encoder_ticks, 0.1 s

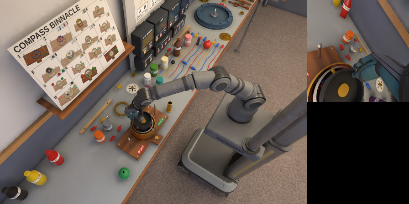R joints -37 47 8 60 -19 53 34, 503 374 139, -22 -7 -97, 93 27 -23, 0, tips 12 34 104, 22 43 104, 5 44 105. Torso joints 528. Base. Camera 163 736 1069, 28 -45 -85, -83 -55 1
1624,2579,2134,2734,1831,2652,2433,0,12,34,104,22,43,104,5,44,105,528,0,0,2048

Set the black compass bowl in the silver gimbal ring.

1626,2583,2136,2727,1833,2653,2428,0,18,70,80,15,28,97,3,24,92,528,0,0,2048
